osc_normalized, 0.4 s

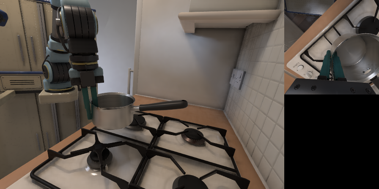R 292 -580 113, 8 1 -100, 100 -2 8, 7. Camera 266 -967 298, 41 86 -29, 91 -41 7

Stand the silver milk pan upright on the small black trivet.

[-0.289, -0.356, -0.064, 0.000, 0.000, 0.000, 0.99]
